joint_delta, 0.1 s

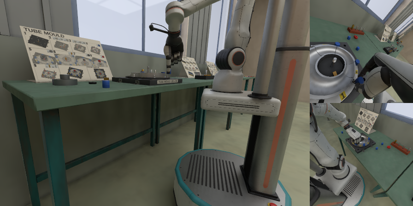R joints -32 -14 132 -63 94 95, 391 51 898, 0 0 -100, 21 -98 0, 9, tips 21 43 176, 23 83 178, 9 64 89, -14 61 79, -31 60 72. Torso joints 378. Base. Camera 161 920 888, 33 -92 -21, -94 -34 3

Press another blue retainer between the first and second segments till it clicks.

R501502499500499500491t505534488i506468486m500500500r500500500l501500500 B500500500
